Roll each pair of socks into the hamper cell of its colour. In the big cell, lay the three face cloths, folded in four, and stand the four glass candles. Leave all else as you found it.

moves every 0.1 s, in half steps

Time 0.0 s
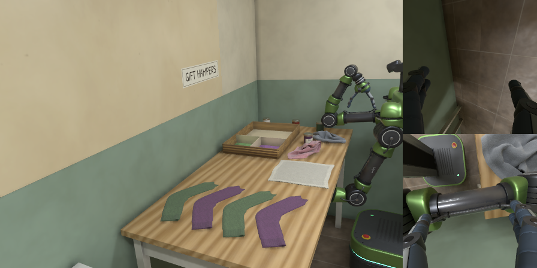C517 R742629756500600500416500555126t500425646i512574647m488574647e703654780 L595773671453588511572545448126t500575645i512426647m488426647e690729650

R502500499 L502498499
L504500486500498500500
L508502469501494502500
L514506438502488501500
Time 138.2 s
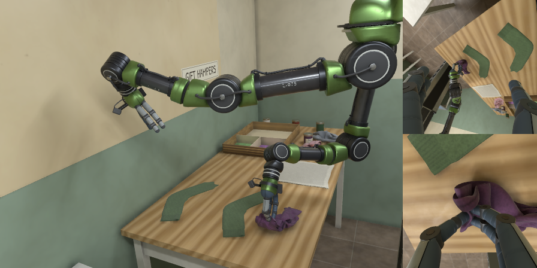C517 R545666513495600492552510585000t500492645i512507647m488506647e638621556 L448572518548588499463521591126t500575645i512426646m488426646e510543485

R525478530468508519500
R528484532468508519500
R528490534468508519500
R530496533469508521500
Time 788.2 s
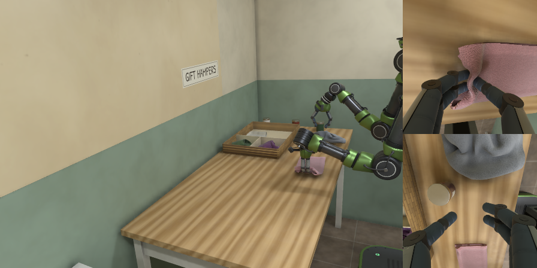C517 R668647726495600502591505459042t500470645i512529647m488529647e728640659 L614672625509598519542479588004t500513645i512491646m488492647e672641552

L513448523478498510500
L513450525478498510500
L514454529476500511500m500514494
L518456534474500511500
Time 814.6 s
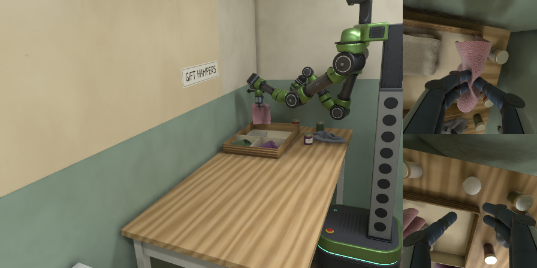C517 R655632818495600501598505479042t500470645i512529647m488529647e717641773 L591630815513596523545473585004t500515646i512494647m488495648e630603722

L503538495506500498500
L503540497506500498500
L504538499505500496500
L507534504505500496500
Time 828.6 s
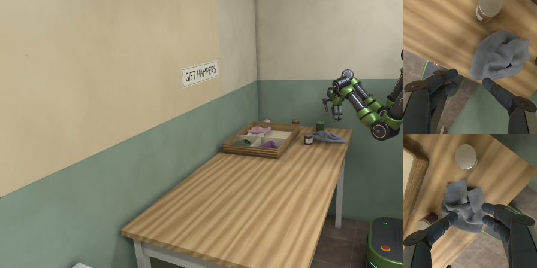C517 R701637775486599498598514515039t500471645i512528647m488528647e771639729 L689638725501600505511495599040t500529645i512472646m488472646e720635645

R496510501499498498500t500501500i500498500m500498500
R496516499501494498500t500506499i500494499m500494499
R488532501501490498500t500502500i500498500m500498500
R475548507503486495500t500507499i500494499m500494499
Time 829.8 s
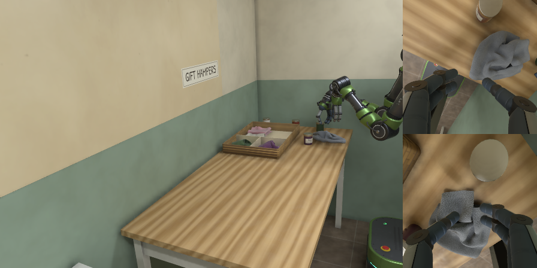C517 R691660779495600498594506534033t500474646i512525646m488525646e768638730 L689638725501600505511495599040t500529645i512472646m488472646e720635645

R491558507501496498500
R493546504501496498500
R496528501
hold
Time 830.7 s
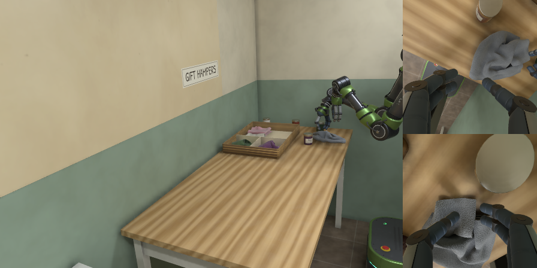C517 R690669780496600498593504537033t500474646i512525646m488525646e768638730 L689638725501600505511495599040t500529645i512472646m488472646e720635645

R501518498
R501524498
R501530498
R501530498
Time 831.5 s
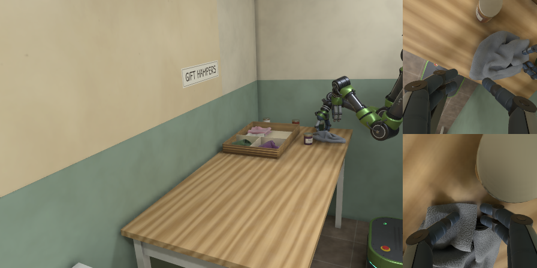C517 R690677780496600498593504537033t500474646i512525646m488525646e769639729 L689638725501600505511495599040t500529645i512472646m488472646e720635645

hold
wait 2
R497500497t500505500i500496500m500496500
R495500497
R493498496501500502500t500505500i500496500m500496500
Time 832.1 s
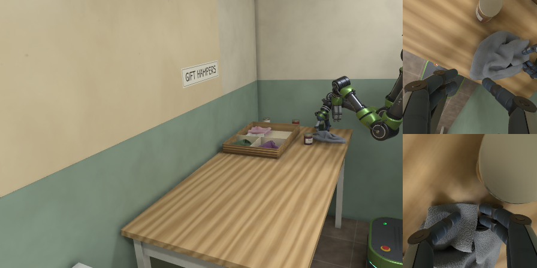C517 R689677780496600498593504537028t500477646i512522646m488522646e769639729 L689638725501600505511495599040t500529645i512472646m488472646e720635645

R493498496t500505500i500496500m500496500
R492498494t500505500i500496500m500496500
R492500494499500502500t500505500i500496500m500496500
R493500496t500505500i500496500m500496500
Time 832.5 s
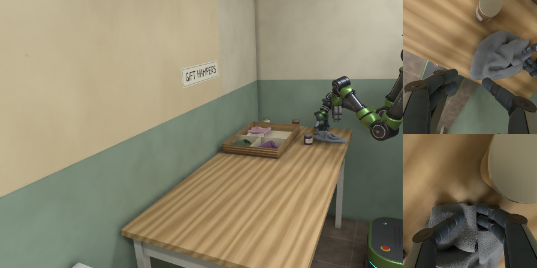C517 R688677780495600498593505537018t500483646i512518646m488518646e769639729 L689638725501600505511495599040t500529645i512472646m488472646e720635645

R493500496499500504500t500505500i500496500m500496500
R495498495499500504500t500505500i500496500m500496500
R495498495499500504500t500505500i500496500m500496500
R496498495t500505500i500496500m500495500
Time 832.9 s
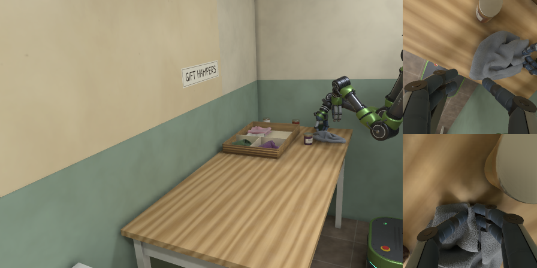C517 R687677779493600497593508537009t500488646i512514646m488515647e769639729 L689638725501600505511495599040t500529645i512472646m488472646e720635645

Rt500506500i500496500m500494500
R499500496t500506499i500495500m500493499
Rt500501499i500495500m500497499
Ri500494500
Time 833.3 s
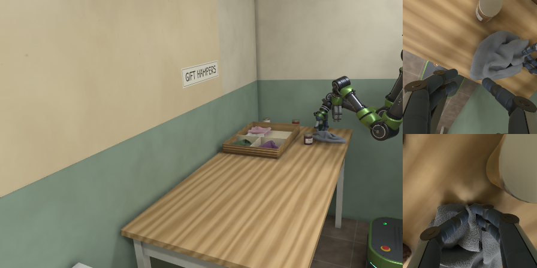C517 R686677779492600497593508537006t500490646i512510647m488515648e769639729 L689638725501600505511495599040t500529645i512472646m488472646e720635645

Ri500493499
Ri500493499
Ri500493499
Ri500493499
Rt500507497i500494497m500492497
Rt500513494i500490494m500487495
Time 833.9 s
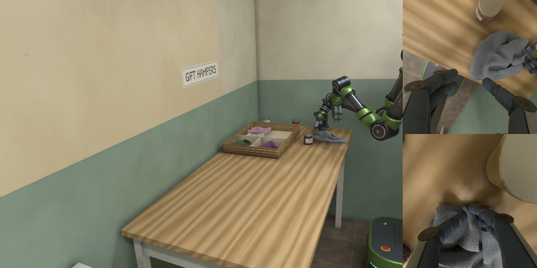C517 R686677779492600497593508537005t500488646i512506648m488515648e769639729 L689638725501600505511495599040t500529645i512472646m488472646e720635645

R501498498t500518491i500486492m500484493
R501496498i500486493
Rt500515493
R502494499m500488495
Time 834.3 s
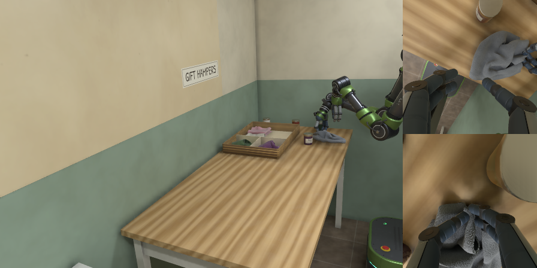C517 R686677779492600497593508537000t500491644i512506647m488510646e769639729 L689638725501600505511495599040t500529645i512472646m488472646e720635645

hold
R500494500
R499492498
R499490498
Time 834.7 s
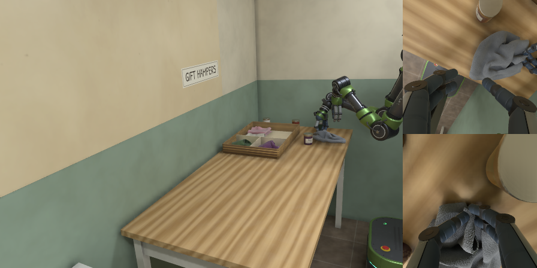C517 R686676779493600497593508537000t500491644i512506647m488510646e769639729 L689638725501600505511495599040t500529645i512472646m488472646e720635645

R501486498
R501482498
R501476498
R501470498
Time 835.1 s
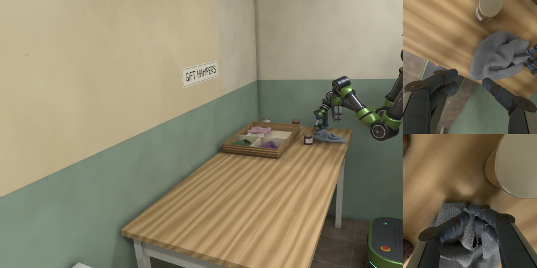C517 R686674779492600497593508537000t500491644i512506647m488510646e769639729 L689638725501600505511495599040t500529645i512472646m488472646e720635645

R501464498
R501460498
R499458498
R499460498
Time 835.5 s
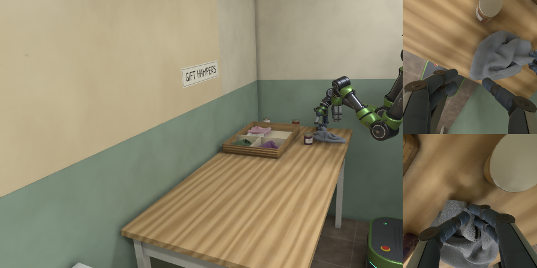C517 R686668779492600497593508537000t500491644i512506647m488510646e768638730 L689638725501600505511495599040t500529645i512472646m488472646e720635645

R499470498
hold
R501492498
hold
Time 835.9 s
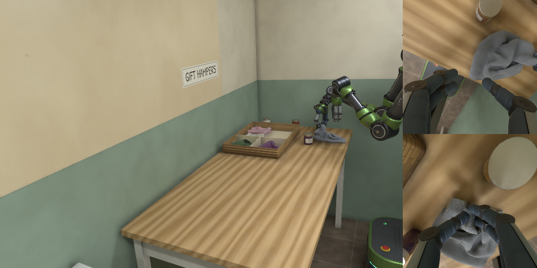C517 R686665779493600497593508537000t500491644i512506647m488510646e767638731 L689638725501600505511495599040t500529645i512472646m488472646e720635645

hold
R502484493502500501500 L493498490500498500500
R501468487505498503500 L484498480500494500500
R500446479509496504500 L471498464500490500500
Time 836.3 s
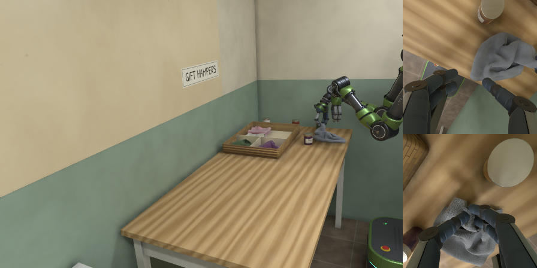C517 R686662778492600498592508537000t500491644i512506647m488510646e767638731 L687638724501600505509495599040t500529645i512472646m488472646e720636644

R501428473512494507500 L460496453500488500500
R502418470514494506500 L454496446500486500500
R503412468515494508500 L449496444498484501500
R503412466514494506500 L448498442498484501500
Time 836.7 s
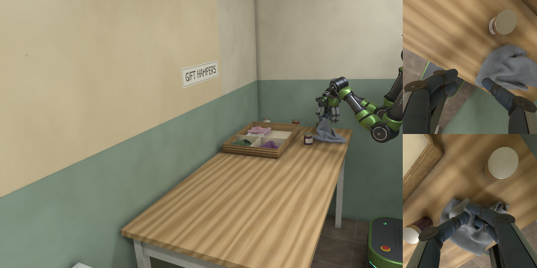C517 R686649774488599506591509541000t500492644i512506647m488510646e767638729 L680637716500600505501495600040t500529645i512472646m488472646e718636641

R500412465514492506500 L448496442498484501500
R500412463517492508500 L448496442498484501500
R499414461517490510500 L449496444498484501500
R496414457518490512500 L449496444498484501500
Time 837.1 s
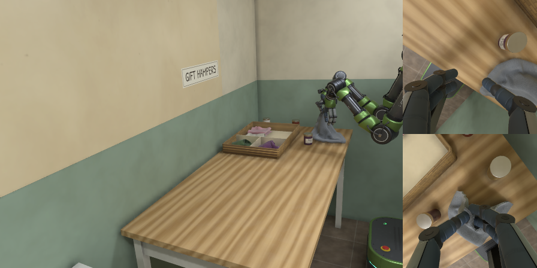C517 R686636768483597514588509546000t500492644i512506647m488510646e765638729 L671637707500600504492496600040t500529645i512472646m488472646e716637637

R496416455520488511500 L449498444498484501500
R495416454520490511500 L449498444498484501500
R495418454520490511500 L449498444498484501500
R495418452518490514500 L449498444498484501500
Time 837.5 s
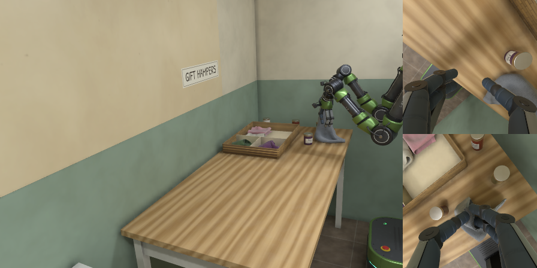C517 R685622762476594524585509552000t500492644i512506647m488510646e761637728 L663637698500600503484497599040t500529645i512472646m488472646e714637635

R495418452518488514500 L449498444498484501500
R492420450518488514500 L447498444498484501500
R490422449520490511500 L448498446498484501500
R487424446517490510500 L448500446498484501500
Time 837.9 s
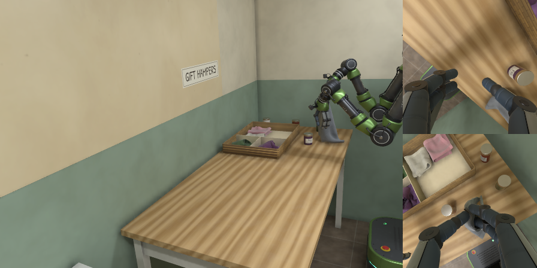C517 R683610754468589532581509558000t500492644i512506647m488510646e756635727 L654637690500600502475498597040t500529645i512472646m488472646e712637632

R483428440513492511500 L448500446498484501500
R478432438511492509500 L448498446498484501500
R476436436509492510500 L448498446498484501500
R473438435509492510500 L448498446498484501500
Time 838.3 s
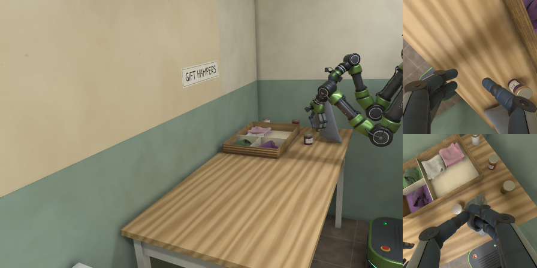C517 R679599745462585536578509562000t500492644i512506647m488510646e748632725 L645637681500600501467499594040t500529645i512472646m488472646e708637630

R473440435509494510500 L448498446498484499500
R471442433509494510500 L448498446498484499500
R470442431509494510500 L448498446498484501500
R468448430509492510500 L447498444498484501500
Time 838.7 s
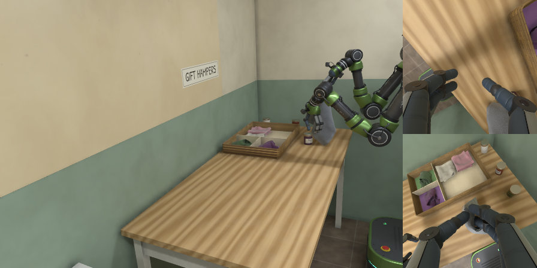C517 R674590734456581539575510565000t500492644i512506647m488509646e740628720 L636637673500600500458500591040t500529645i512472646m488472646e704636628

R467452428507492509500 L449500444498482501500
R464460425504494507500 L449500446500482500500
R462468423502496506500 L449498446500482500500
R459474422502496506500 L449498446500482500500
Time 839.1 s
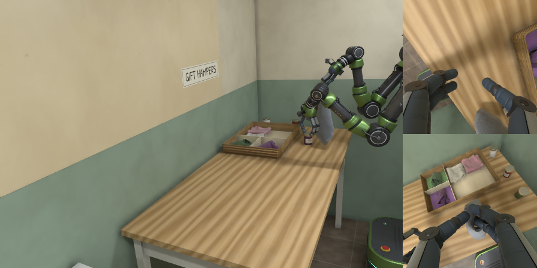C517 R667584723452578539573511567000t500492644i512506647m488509646e733624712 L628637664501600500450500586040t500529645i512472646m488472646e701634626

R457480421502496506500 L451498443498480501500
R455482421502496506500 L451498445499480502500
R455484421499496504500 L451498445499478502500
R458484423499496504500 L451498445501478502500
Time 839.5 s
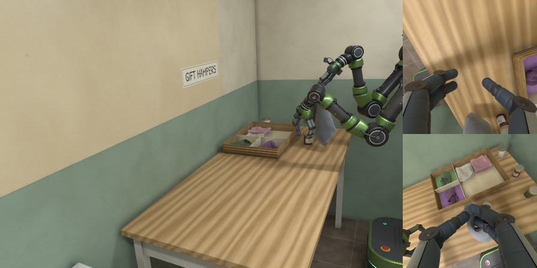C517 R659581710449577539571512569000t500492644i512506647m488509646e730622704 L619637656500600500440500580040t500529645i512472646m488472646e697633623

R458486425499496504500 L453498445500478500500
R465488433499496504500 L459498451500482500500
R473490447 L468498461500484500500
R485494467
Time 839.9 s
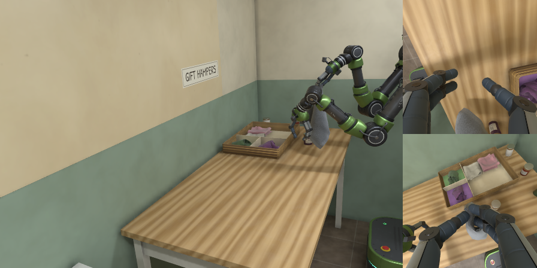C517 R653579700448576538570513570000t500492644i512506647m488509646e727619698 L612637648501600500432500574040t500529645i512472646m488472646e693631621

R493496483501498502500 L493498490
hold
hold
hold
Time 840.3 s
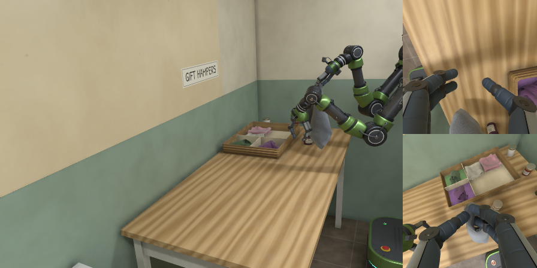C517 R652579698447576538570514570000t500492644i512506647m488509646e727618696 L612637647501600500431500573040t500529645i512472646m488472646e693631621

hold
hold
R505498503 L503498503
R505498505 L504498505
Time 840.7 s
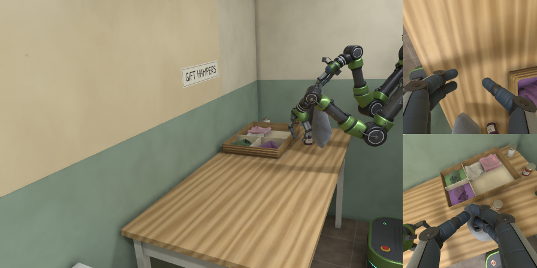C517 R652579698447576538570514571000t500492644i512506647m488509646e727618696 L612637647501600500431500573040t500529645i512472646m488472646e693631621

hold
hold
hold
hold
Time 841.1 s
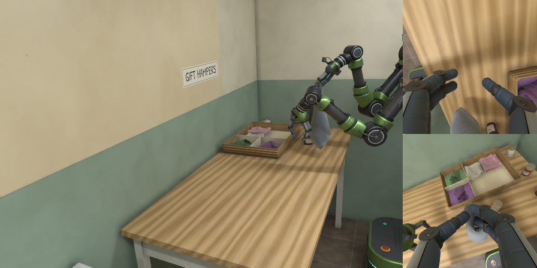C517 R653579699447576538570514571000t500492644i512506647m488509646e727619697 L612637648501600500431500573040t500529645i512472646m488472646e693631621

hold
hold
hold
hold
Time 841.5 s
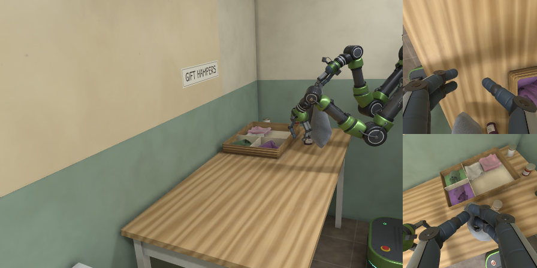C517 R653579699447576538570514571000t500492644i512506647m488509646e727619697 L612637648501600500431500573040t500529645i512472646m488472646e693631621

B500502500
B501508500
B503518500
B505530500
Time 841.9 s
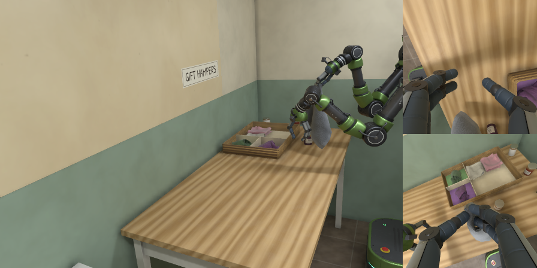C517 R650579696447576537569514570000t500492644i512506647m488509646e725619694 L609636644500600500431500573040t500529645i512472646m488472646e691631618

L498502494500500500500 B506540500
B507548501
B507554501
B508558501
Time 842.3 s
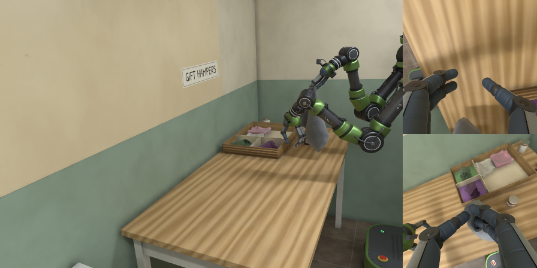C517 R636579676447576538569514571000t500492644i512506647m488509646e713619677 L596637625500600500431500573040t500529645i512472646m488472646e679631601

B509559500
B509559500
B508557501
B507553501
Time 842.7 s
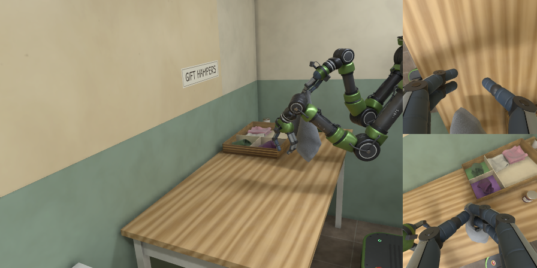C517 R621579655447576538569513571000t500492644i512506647m488509646e698619656 L580637604500600500431500572040t500529645i512472646m488472646e663631580

B507546500
L505496503 B506538500
B504529501
B502519500
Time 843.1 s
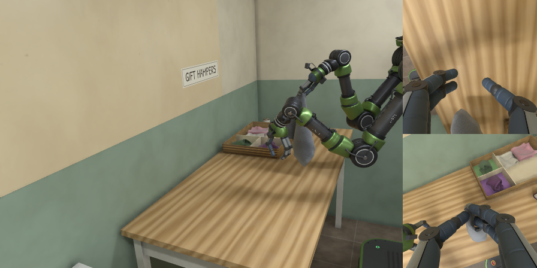C517 R612579642447576538569513571000t500492644i512506647m488509646e687619642 L571637591501600500431500572040t500529645i512472646m488472646e653631566

B501508500
hold
hold
hold
